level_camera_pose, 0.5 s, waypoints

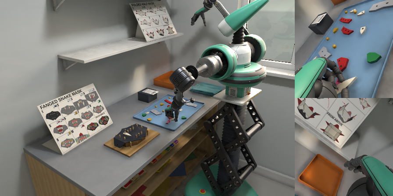R 404 258 2050, 0 100 0, -78 0 62, 96, tips 15 -12 123, 21 106 124, 4 106 125, -13 107 122, -28 104 102. L 158 802 1459, 1 100 1, 34 1 -94, 5, tips 18 -32 106, 19 -61 107, 6 -44 66, -10 -41 59, -21 -40 54. Base. Camera 827, -1 40 92, 100 2 0
R601564763500600500422500562096t500500500i500500500m500500500r500500500l500500500 L539701615501600501534501406005t500500500i500500500m500500500r500500500l500500500 B500500500

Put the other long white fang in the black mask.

R601564763501600500422501562096 L533693622501600501523501403000t500496498i501506498m500499496r500499497l500499498
